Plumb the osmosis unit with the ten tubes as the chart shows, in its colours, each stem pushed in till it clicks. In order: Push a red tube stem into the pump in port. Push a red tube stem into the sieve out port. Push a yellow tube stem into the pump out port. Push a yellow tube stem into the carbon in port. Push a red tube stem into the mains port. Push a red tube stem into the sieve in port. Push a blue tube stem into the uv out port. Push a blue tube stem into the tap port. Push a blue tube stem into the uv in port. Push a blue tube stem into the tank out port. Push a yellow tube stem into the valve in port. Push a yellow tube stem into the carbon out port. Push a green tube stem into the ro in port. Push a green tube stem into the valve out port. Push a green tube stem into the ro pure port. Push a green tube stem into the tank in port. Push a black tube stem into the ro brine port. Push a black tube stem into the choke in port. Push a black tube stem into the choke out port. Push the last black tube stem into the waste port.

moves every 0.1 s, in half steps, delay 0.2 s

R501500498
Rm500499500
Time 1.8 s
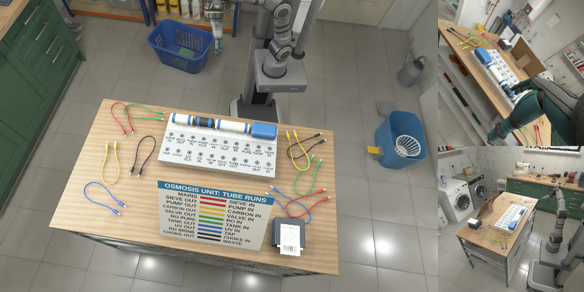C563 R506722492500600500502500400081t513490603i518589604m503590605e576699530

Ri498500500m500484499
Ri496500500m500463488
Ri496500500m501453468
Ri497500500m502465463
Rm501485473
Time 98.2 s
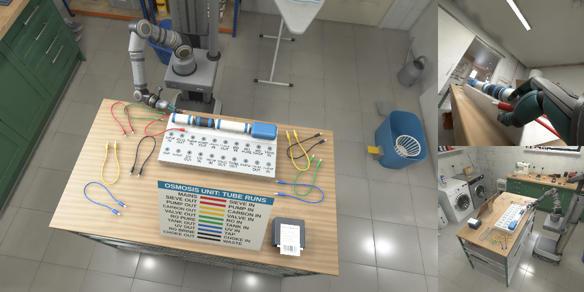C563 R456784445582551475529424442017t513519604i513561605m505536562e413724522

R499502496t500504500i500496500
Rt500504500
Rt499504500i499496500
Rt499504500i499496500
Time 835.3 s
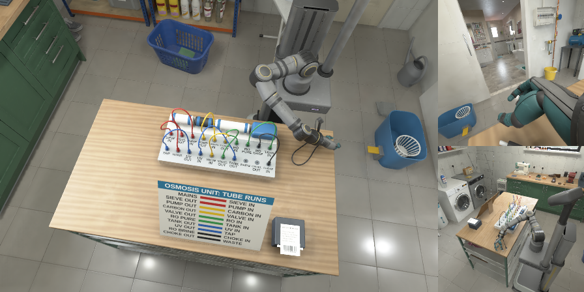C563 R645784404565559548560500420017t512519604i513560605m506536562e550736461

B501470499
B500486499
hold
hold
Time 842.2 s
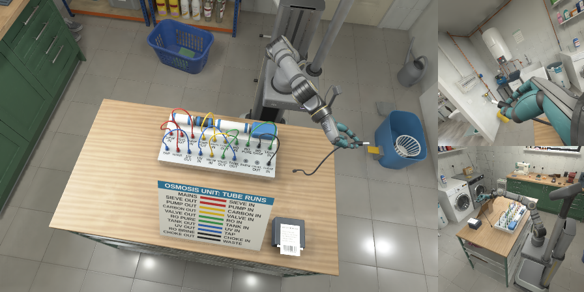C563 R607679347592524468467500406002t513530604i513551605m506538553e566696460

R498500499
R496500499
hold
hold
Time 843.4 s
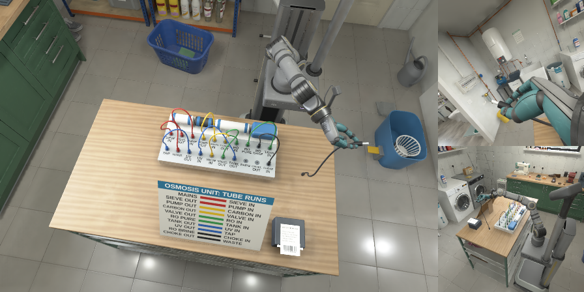C563 R607679346592524468467500406002t513530604i513551605m506538553e566696460

hold
hold
hold
hold
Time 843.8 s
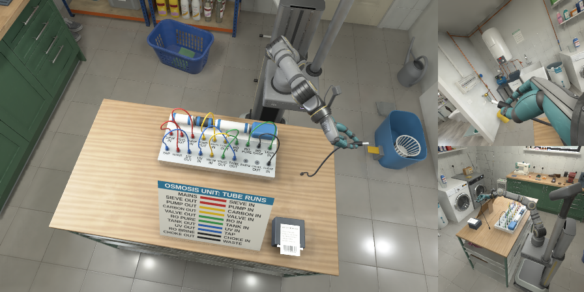C563 R607679346592524468467500406002t513530604i513551605m506538553e566696460

hold
hold
hold
hold
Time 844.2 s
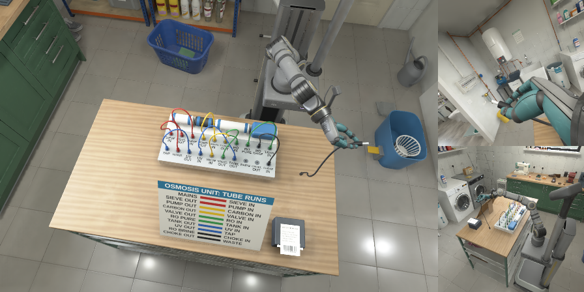C563 R607679346592524468467500406002t513530604i513551605m506538553e566696460

hold
hold
hold
hold
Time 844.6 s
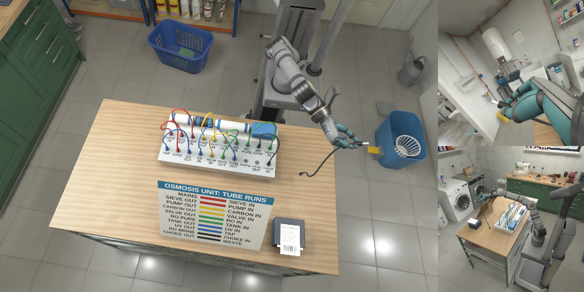C563 R607679346592524468467500406002t513530604i513551605m506538553e566696460

hold
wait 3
R503522505
R506546510
R508580517
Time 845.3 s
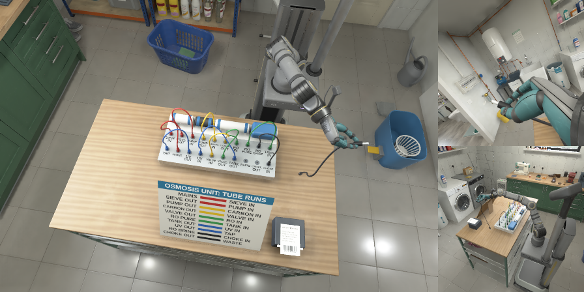C563 R607679346592524468467500406002t513530604i513551605m506538553e566696461

R509600519502500501500e452514530
R499614518505500504500
R485616515510502509500
R467608507523506523500t501511497i502490497
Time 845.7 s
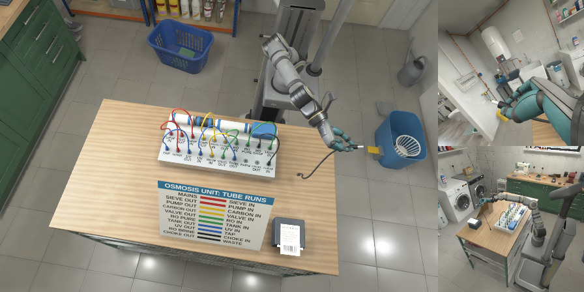C563 R608693349591525468467501406002t513530604i513551605m506538553e558698466

R456598502534512535500
R443584496544514544500
R435578494545516546500t501512495i502487495
R429572492545516546500t501514494i502485494
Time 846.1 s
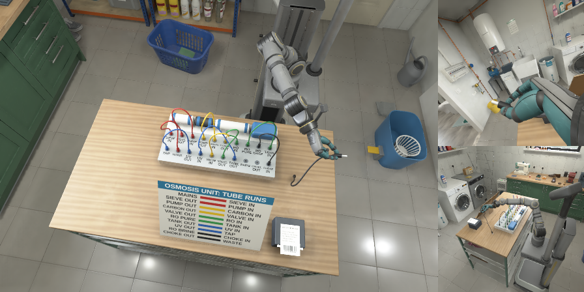C563 R603713350585541469462508408002t513530604i514551605m506538553e562694467

R428572496545516546500t502516493i503483493
R431570501545516546500t502519492i503481492
R432566506547516547500t503520491i503479490
R438560512545516546500
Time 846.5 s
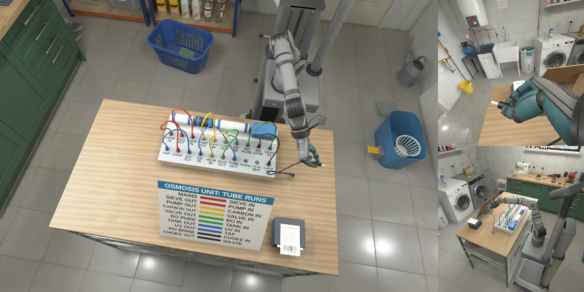C563 R590727350567570477450521416001t513531603i516551605m506538553e570692462

R441556517545516546500t507520492i500480491
R446554522545516546500t504514494i503488494
R447552525547516547500
R447552526547516547500t502497503i499504503m499498510
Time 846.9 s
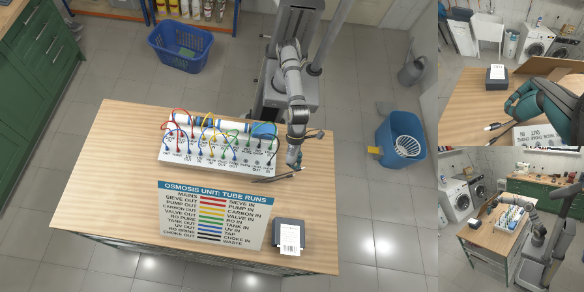C563 R578738353544590494436526428000t511537602i514543602m506538553e576695454

R449552527545514546500t502498503
R448554529545514546500t502500502i500502502
R448554529545514546500t501502501i500497501
R456550525540514541500i501495500
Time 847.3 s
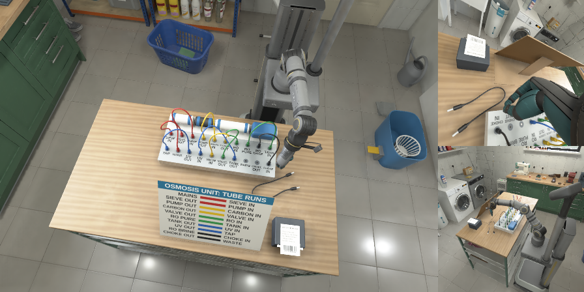C563 R568747358518597517423525442000t512535604i514547605m505536561e580702445

R475532516526508526500t501505498i501495498
Rt502514495i502487495m500500498
Rm500500497
Rt501505499i501495499
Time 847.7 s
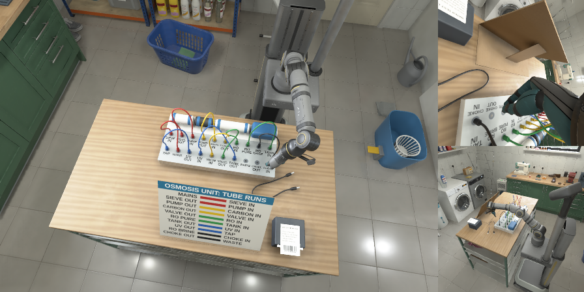C563 R560755362499593536414518452000t512536605i514544606m505536562e584708439

R500500500i501496499m500500497
R507500498498494499500t501501499i501498499m500500499
R521502493498484501500t501492500i500506500m500500501
R539506486496468501500t501484500i499514500m500500503
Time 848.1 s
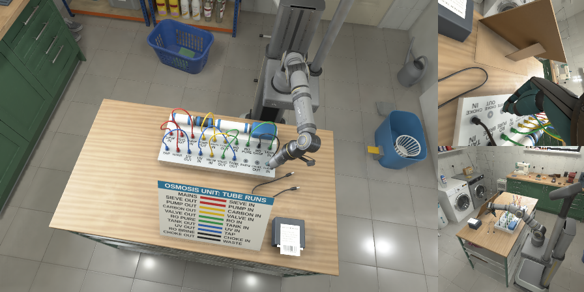C563 R560755363499593537414518452000t512536605i514545606m505536559e584708439

R558510479494454500500t500483500i498515500m500500503
R569514476492444500500
R576518476489440501500
R576522476489438501500i500502500
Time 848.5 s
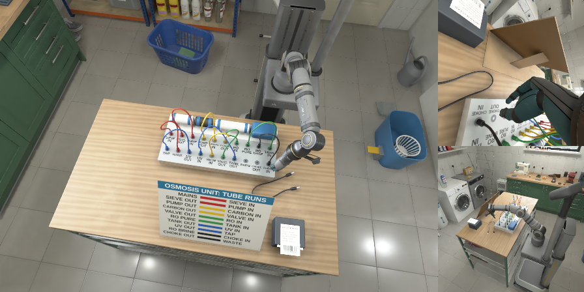C563 R567756360491594533425516435013t513522605i513558606m505536562e585703442

R576528476489438501500
R571536478489438501500
R566546479489438501500
R559556481489438501500
